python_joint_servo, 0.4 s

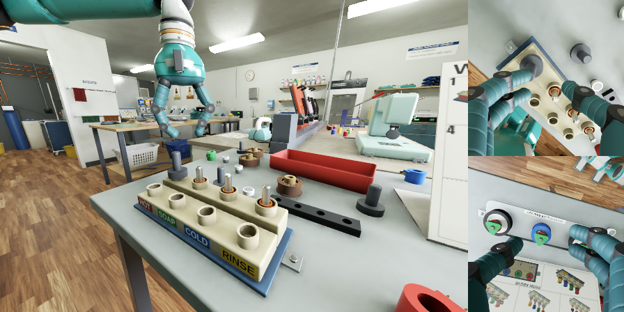R joints 103 89 -66 116 116 -101 -68, 360 -292 242, 1 0 -100, -52 86 0, 49, tips 0 -34 146, 12 33 147, -12 33 147. L joints 42 102 -20 124 -73 93 13, 322 375 146, 1 0 -100, 88 -48 1, 33, tips 0 26 145, 12 -24 146, -12 -24 146. Torso joints 482. Base. Camera 171 68 184, 66 70 -28, 73 -68 0
right.servo_j([1.797, 1.559, -1.155, 2.028, 2.018, -1.760, -1.181])
right.gripper.move(0.049)
right.move_thumb(0.000, -0.034, 0.146)
right.move_index(0.012, 0.033, 0.147)
right.move_middle(-0.012, 0.033, 0.147)
left.servo_j([0.727, 1.774, -0.346, 2.161, -1.274, 1.619, 0.219])
left.gripper.move(0.033)
left.move_thumb(0.000, 0.026, 0.145)
left.move_index(0.012, -0.024, 0.146)
left.move_middle(-0.012, -0.024, 0.146)
torso.move(0.482)
base.move(0.000, 0.000, 0.000)

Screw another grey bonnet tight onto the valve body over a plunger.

right.servo_j([1.777, 1.553, -1.137, 2.027, 2.014, -1.764, -1.177])
right.gripper.move(0.050)
right.move_thumb(0.000, -0.035, 0.146)
left.servo_j([0.970, 1.468, -0.547, 1.990, -1.457, 1.771, 0.544])
left.gripper.move(0.032)
left.move_thumb(0.000, 0.026, 0.146)
left.move_index(0.012, -0.024, 0.147)
left.move_middle(-0.012, -0.024, 0.147)
torso.move(0.483)
